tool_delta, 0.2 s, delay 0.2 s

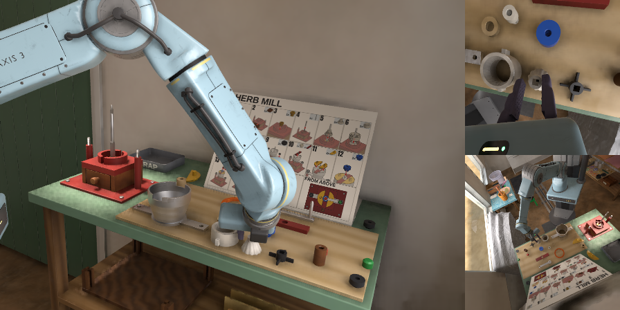R 81 385 684, 5 82 57, 100 0 -10, 29. Base. Camera 429, 2 30 95, 100 -7 0

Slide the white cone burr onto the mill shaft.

R500500500500500500471 B500500500
